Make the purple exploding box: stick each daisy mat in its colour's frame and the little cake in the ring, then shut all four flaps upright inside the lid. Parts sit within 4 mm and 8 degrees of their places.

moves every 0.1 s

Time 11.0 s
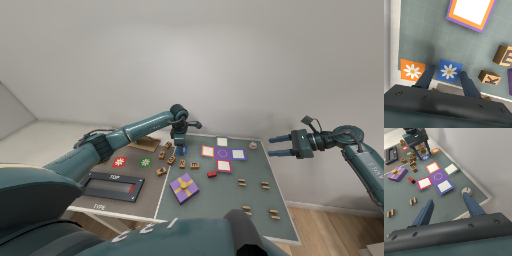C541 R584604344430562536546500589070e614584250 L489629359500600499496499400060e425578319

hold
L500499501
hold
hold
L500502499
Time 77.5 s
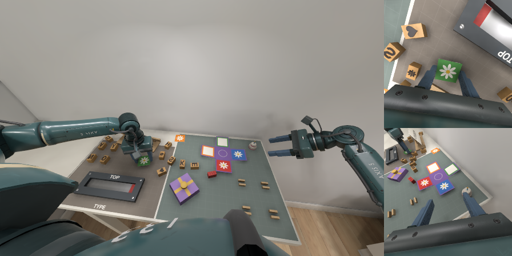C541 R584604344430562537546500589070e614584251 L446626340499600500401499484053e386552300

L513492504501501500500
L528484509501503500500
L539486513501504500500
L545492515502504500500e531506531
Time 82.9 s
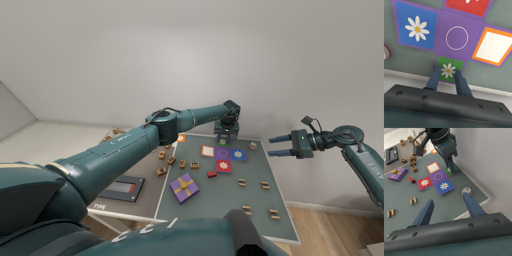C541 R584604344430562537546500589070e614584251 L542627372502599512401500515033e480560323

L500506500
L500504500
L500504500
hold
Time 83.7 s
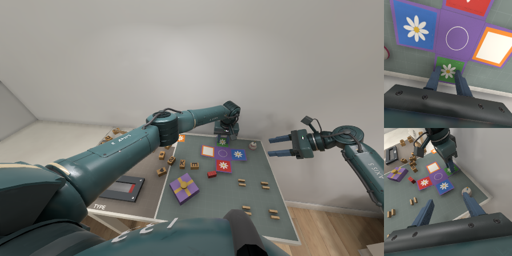C541 R584604344430562537546500589070e614584251 L542627372502599512401500515034e480560323

L472483504498498500500
L461488506498498500500
L456495507497499500500
L455498507497498500500
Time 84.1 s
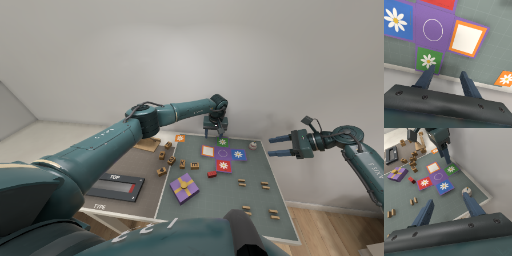C541 R584604344430561537546500589070e614584251 L527622375501600509401500513060e463558329

L454498507497498500500
L455498507497498500500
L455498507
L454498507498498501500
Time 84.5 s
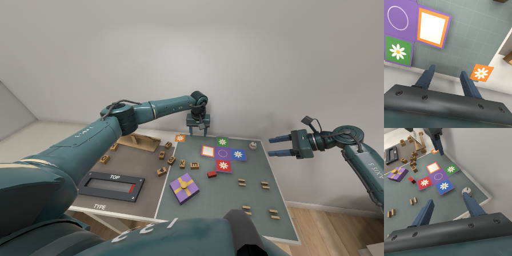C541 R584604344430561537546500589070e614584251 L507621378501600506401501510060e445558330

L455498507497498501500
L458499506497498501500
L462501506498498500500
L474510504498499500500
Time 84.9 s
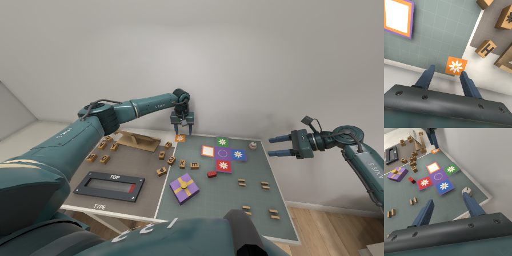C541 R584604344430561537546500589070e614584251 L488620380500600502400500507060e432557329

L486518502498499500500
L495514501
hold
hold
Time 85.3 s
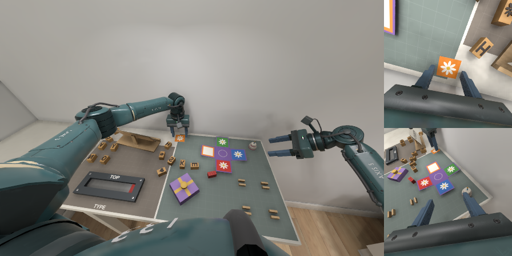C541 R584604344430562537546500589070e614584251 L484625381501600500400501506060e431559328

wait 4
L501500501
hold
hold
L501506499500500501500
L501511498
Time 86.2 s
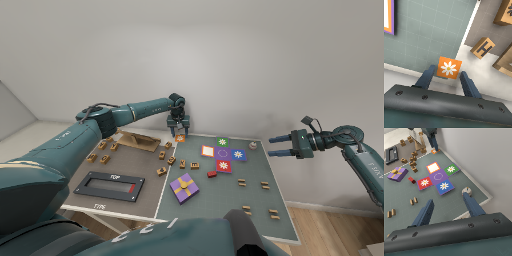C541 R584604344430562537546500589070e614584251 L485627381500600501400500506060e431560328

L500514498499500501500
L499513499
L500508499
hold
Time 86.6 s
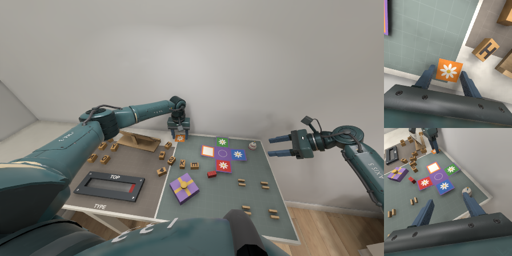C541 R584604344430561537546500589070e614584251 L485629381499600501400499506061e433561328

hold
L500506499
L500504499500500500497
L500504499500500500496
hold
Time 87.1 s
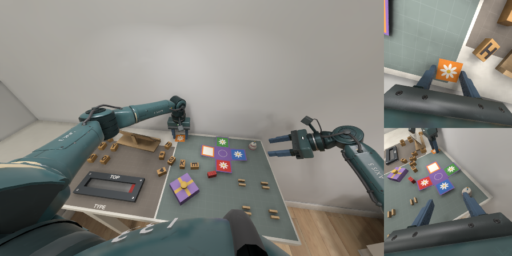C541 R584604344430562537546500589070e614584251 L485629381499600500400499506056e433561328

L499504500500500500497
hold
L499504499499500500497
hold
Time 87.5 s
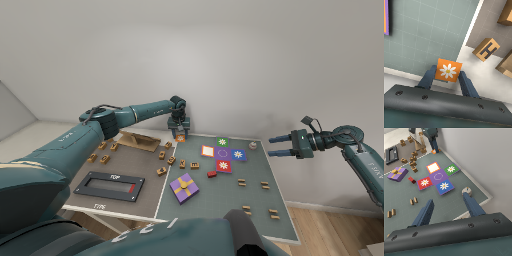C541 R584604344430561537546500589070e614584251 L485629381499600500400499506053e433561328

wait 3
L499502500
L499500500
L499498499
L499495499
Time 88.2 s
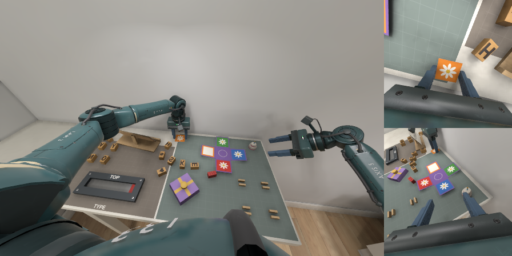C541 R584604344430562537546500589070e614584251 L484629380499600500400499506053e433561328

L500492500
L501490500
L500493500
hold
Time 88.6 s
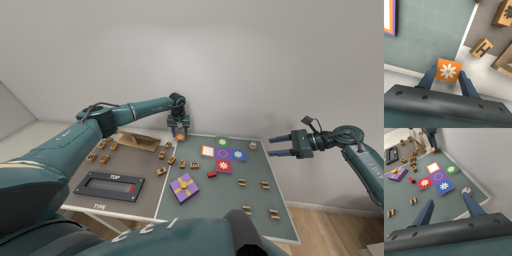C541 R584604344430562537546500589070e614584251 L484625380499600500400499506053e432559328

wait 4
L500501500
hold
hold
hold
L513495492501501501500
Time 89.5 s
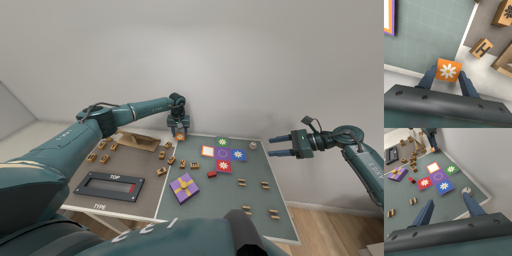C541 R584604344430562537546500589070e614584251 L484626380499600500400499506053e432559328

L526490483501502503500
L536490477500503503500e518501503
L541494474500503503500
L543496473500502504500
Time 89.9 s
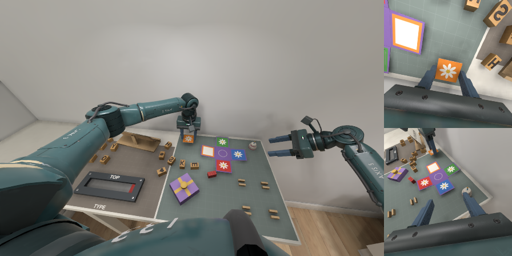C541 R584604344430562537546500589070e614584251 L499622371495600501401495509053e439559330

L543495474500502504500
L541495474500503503500
L537497476500503503500
L528504482500502503500
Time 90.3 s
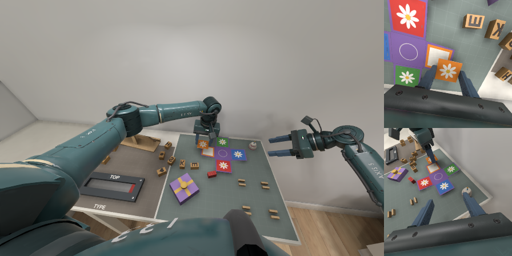C541 R584604344430562537546500589070e614584251 L516620360489599502401489513053e453559330

L520511488500501502500
L509510494500501501500
hold
L500500500
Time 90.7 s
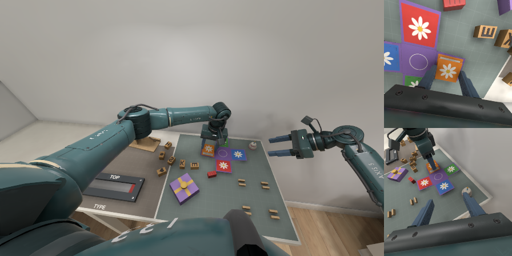C541 R584604344430562537546500589070e614584251 L522623357487599502402487515053e459560329

hold
L500501500
L500506501
L500510501
L500510500
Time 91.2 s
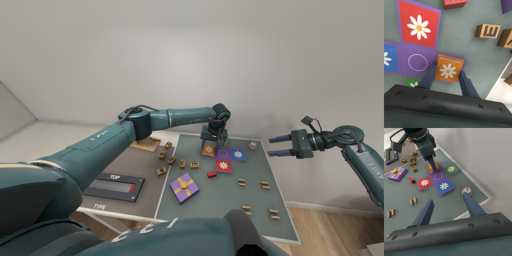C541 R584604344430562537546500589070e614584251 L522626357487599502402487515053e459561329

L499508499
L499506500
L499504501
hold
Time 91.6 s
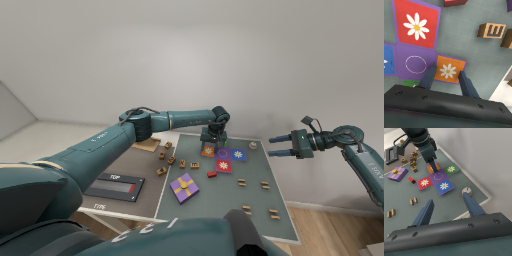C541 R584604344430562537546500589070e614584251 L522628357487599502402487515053e459562329

hold
hold
L499502499
L498502499
L498503500
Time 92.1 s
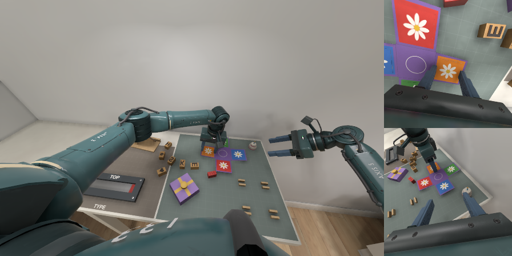C541 R584604344430562537546500589070e614584251 L522628357488599502402488515053e459562329

L498504500
hold
hold
hold
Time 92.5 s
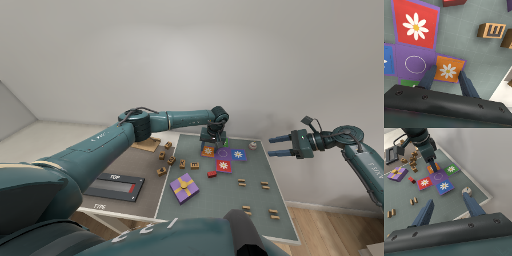C541 R584604344430562537546500589070e614584251 L521628357488599502402488515053e458562329

L498506499500500501496
L498507500500500501510
L498507500500500502504
L498507499500500502500
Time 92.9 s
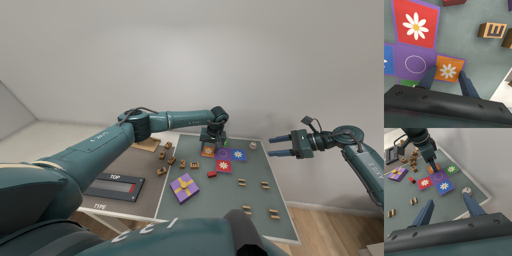C541 R584604344430562537546500589070e614584251 L521628357489599503402488515053e458563329

hold
L498506499
L500502499499500501500
L501497498499500501496
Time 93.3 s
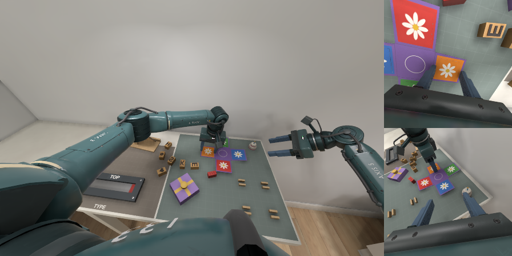C541 R584604344430562537546500589070e614584251 L521628357489599502402489515057e458562329

L502496498
L501497499500501501496
hold
L500500500500500500496
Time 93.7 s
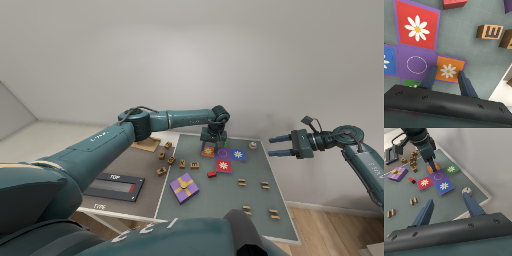C541 R584604344430562537546500589070e614584251 L522627357488599502402488516049e459562329

hold
L500500500500500500496
hold
L500500500500500500496
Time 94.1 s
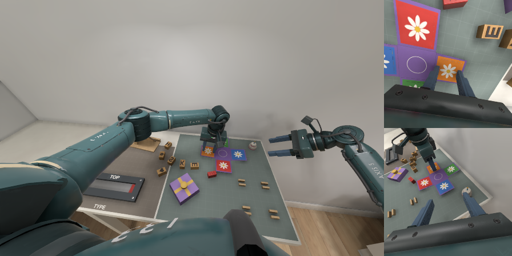C541 R584604344430562537546500589070e614584251 L522627357488599502402488515041e459562329

hold
L500501500500500499497
L500503501500500498500
L499505501499500496500
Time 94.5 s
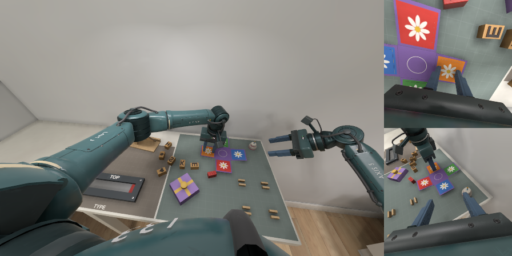C541 R584604344430562537546500589070e614584251 L522628357489599502402489515034e458562329

L499505500499500493500
L499505500499500491500
L499505500499500494500
L499506500
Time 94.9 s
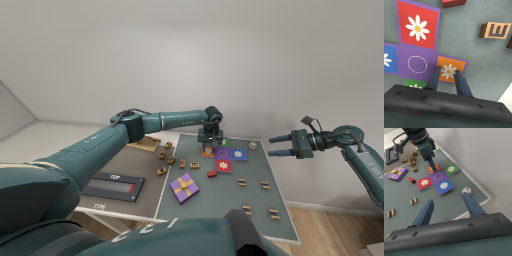C541 R584604344430562537546500589070e614584251 L522629357500600500401500516034e452564329

hold
hold
L499499500
L499492500499499499516
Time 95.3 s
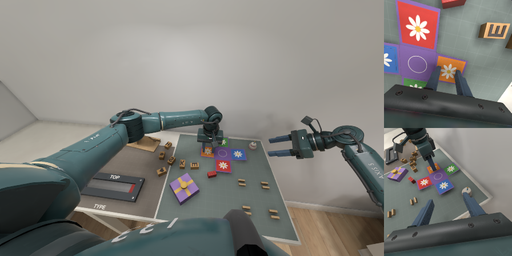C541 R584604344430562537546500589070e614584250 L521628357500600500401500515034e452564329

L502486500497493497500
L506485499495487495500
L511490499494485493500
L514495500493485493500
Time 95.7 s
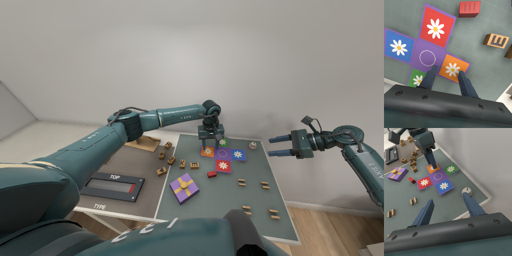C541 R584604344430562537546500589070e614584251 L525623356509599493400509496050e451563329

L517498500493485493500
L519498500494485493500
L519498500494484493500
L519498501494484493500
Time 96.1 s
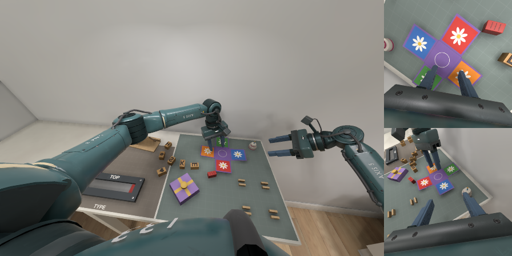C541 R584604344430562537546500589070e614584251 L533622356521597487406517472050e454565328

L519499501494485494500
L519498501493485493500
L519497501493485493500
L519498502494484493500
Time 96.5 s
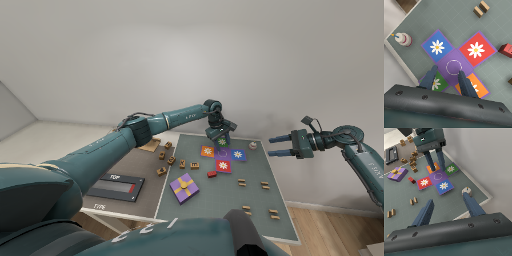C541 R584604344430562537546500589070e614584251 L541621357534593484417522449050e458567327

L519498501494484493500
L519498501494485493500
L519497502494485493500
L519498502494485494500
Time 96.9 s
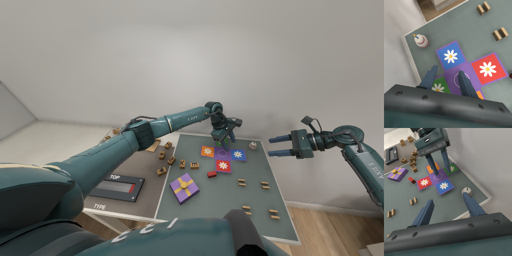C541 R584604344430562537546500589070e614584251 L550620358547587485434524429050e460570326

L518498502494485494500
L519497502494485493500
L518497503494485493500
L518498503494485493500
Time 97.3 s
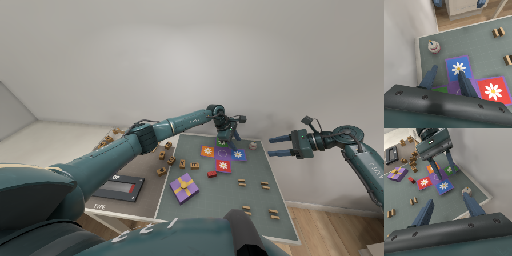C541 R584604344430562537546500589070e614584251 L558619359558581490455522414050e462572324

L518497502493484493500
L518497502494484493500
L518498503494485493500e505510494
L517499503494485493500
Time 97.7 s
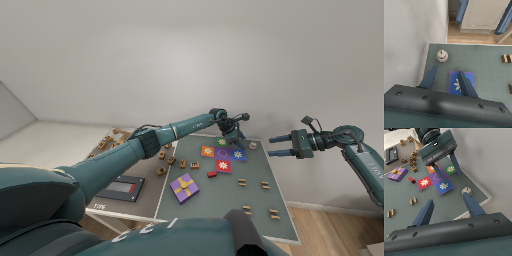C541 R584604344430562537546500589070e614584251 L566618360568573497479516404050e464575322

L516501503494485493500
L516502503494485493500
L514505504494485493500
L513508504493484493500
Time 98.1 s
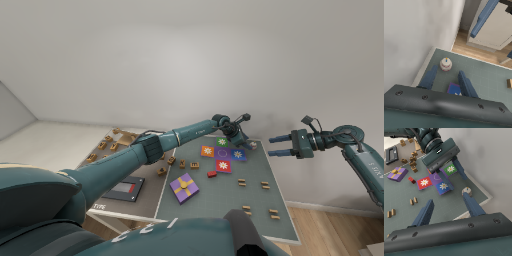C541 R584604344430562537546500589070e614584251 L573620361575566507503508400050e466579320

L512509504493484494500
L511510504494486494500
L506506502497492496500
hold
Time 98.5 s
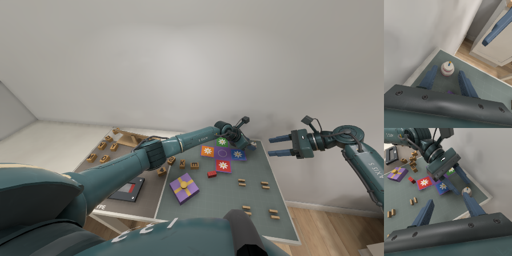C541 R584604344430562537546500589070e614584251 L576622362577561515520500402050e468582317

hold
hold
L507505501500500500497
L514509503
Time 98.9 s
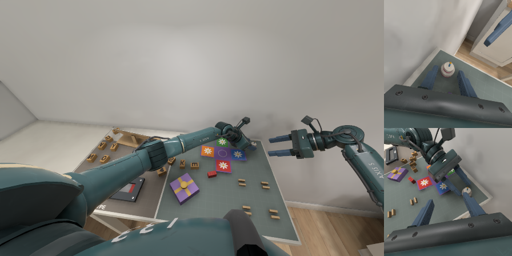C541 R584604344430562537546500589070e614584251 L577623363577561516520500402047e470582317

L516508503
L513506502
L507504501
hold
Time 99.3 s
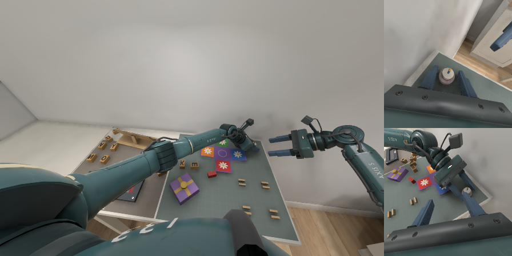C541 R584604344430562537546500589070e614584251 L583626363577561515520500402047e478581314

L500500501
L500500501500500500497
hold
hold
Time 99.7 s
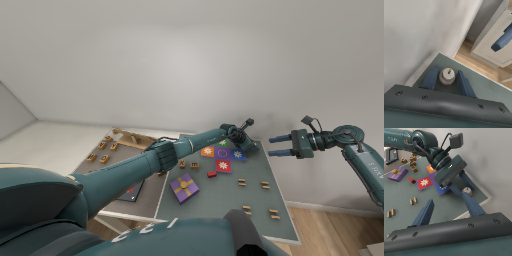C541 R584604344430562537546500589070e614584251 L583626364577561515520500402044e478580314

L500500500500499500497
hold
L500500500500500500497
hold
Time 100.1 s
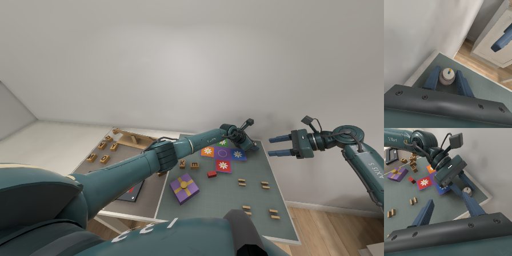C541 R584604344430562537546500589070e614584251 L583626364577561516520500402038e478581314

L500500500500500500497
hold
L500500500500500500497
hold
L500500500500500500497
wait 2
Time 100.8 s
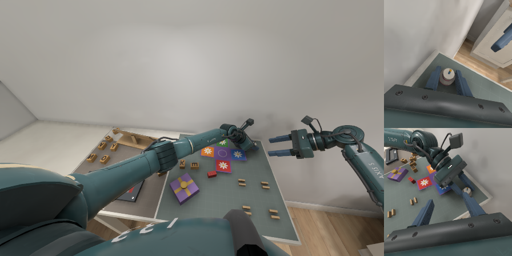C541 R584604344430562537546500589070e614584251 L583626364577561516520500402034e478581314

L497488499500502500500
L491478498500503500500
L476481495500504500500
L462491491500505500500
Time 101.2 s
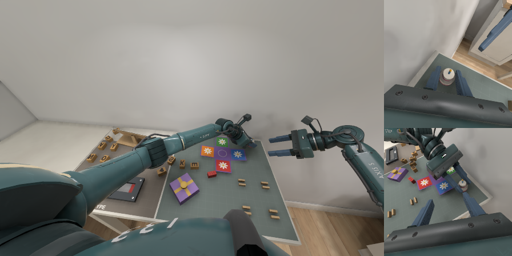C541 R584604344430561537546500589070e614584251 L576620362578561512516500401034e470581318

L453496489500505500500
L450498487500505500500
L451499487500505500500
L454500489500505500500
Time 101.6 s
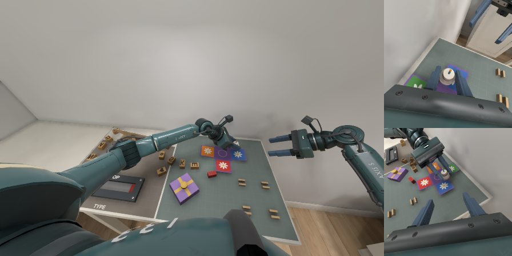C541 R584604344430561537546500589070e614584251 L554618357579561507509501400034e447584319

L460501491499505500500
L468503492500504500500
L480510495500504500500
L490516498
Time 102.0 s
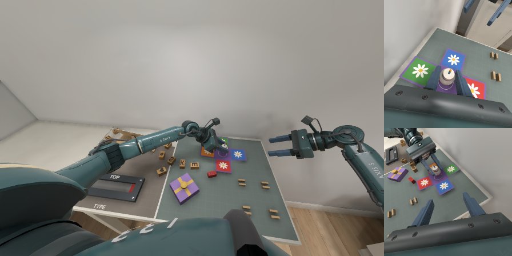C541 R584604344430562537546500589070e614584251 L543621354579561502503500400034e433585316

L496512499
L499504500500501500500
L500500500
hold
hold
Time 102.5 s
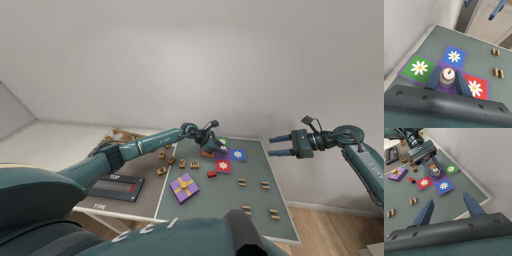C541 R584604344430562537546500589070e614584251 L542623354579561502502500400034e433586316

L501502499
L502505499
L501506499
L500505500
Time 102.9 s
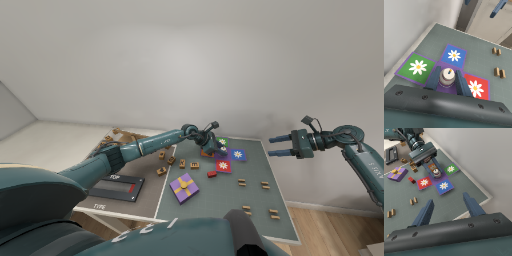C541 R584604344430562537546500589070e614584251 L542625354579561502502500400034e434587315

L500505500
L500505500
L500504500
L500502500
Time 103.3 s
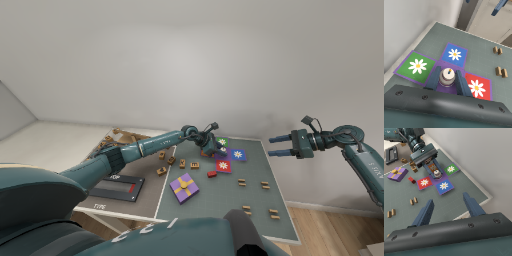C541 R584604344430562537546500589070e614584251 L542626354579561502502500400034e434588315

L500498500
L500495500
L500495500
hold
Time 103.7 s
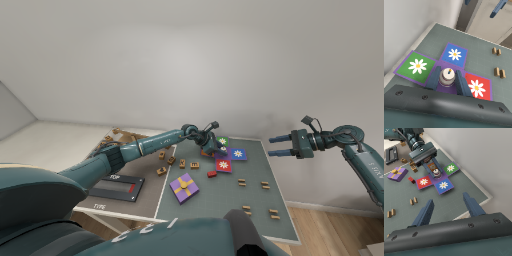C541 R584604344430562537546500589070e614584251 L542625354579561502502500400034e434587315

L500499500
hold
hold
L502495499500501500500
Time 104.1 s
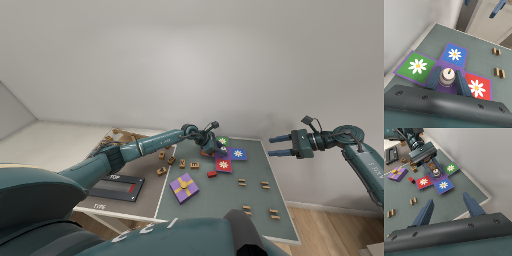C541 R584604344430562537546500589070e614584251 L542625354579561501502500400034e434587315

L504490498500503500500
L506491496500506500500
L508495495500509500500
L510498495500511500500
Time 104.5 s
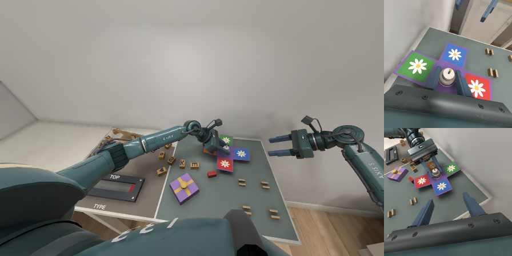C541 R584604344430562537546500589070e614584251 L545621352579561493491500400034e437586317

L510500494500511500500
L510500494500511500500
L509500494500511500500
L509500494500511500500
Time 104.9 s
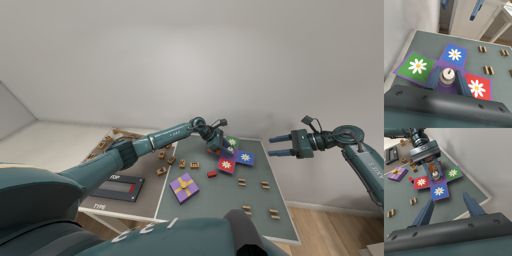C541 R584604344430562537546500589070e614584251 L549621349576561480474500403034e444585318

L509501494500510500500
L508503495500509500500
L507506496500508500500
L505508498500505500500
